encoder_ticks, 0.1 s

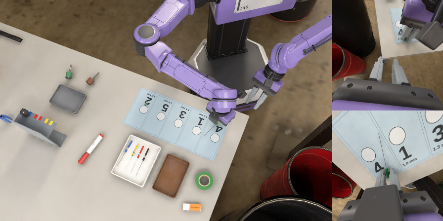R joints 100 54 80 96 -50 -107 132, 531 -268 12, 0 0 -100, -84 -54 0, 14. L joints 118 10 66 97 84 44 24, 509 -134 60, 35 -48 -80, -81 -59 0, 26. Torso joints 586. Camera 914 -465 1152, -38 1 -92, 21 98 -7
3189,2666,2963,3140,1478,828,3555,14,3391,2164,2802,3147,3005,2549,2318,26,586

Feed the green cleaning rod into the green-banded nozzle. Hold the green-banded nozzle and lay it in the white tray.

3222,2713,2967,3167,1509,787,3522,22,3368,2098,2815,3070,3019,2561,2296,28,586
